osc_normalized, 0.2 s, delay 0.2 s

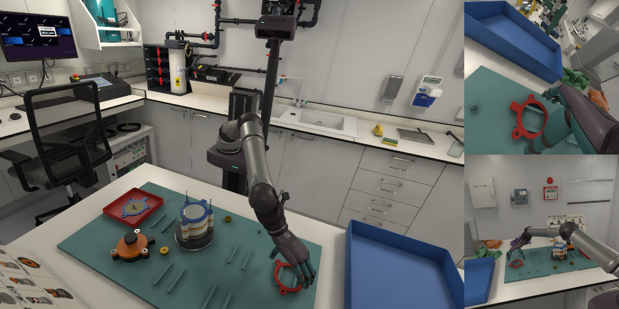R 610 477 61, 0 0 -100, 19 98 0, 96, tips 15 -12 123, 21 104 125, 4 106 125, -13 104 121, -28 103 103. Base. Camera 1087 473 661, -81 -35 -47, -43 90 6

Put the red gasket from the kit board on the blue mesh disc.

[0.009, 0.020, -0.111, 0.010, 0.030, 0.069, -1.00, 0.000, 0.000, 0.000, 0.000, 0.000, 0.000, 0.000, 0.000, 0.000, 0.000, 0.000, 0.000, 0.000, 0.000, 0.000, 0.000, 0.000, 0.000]
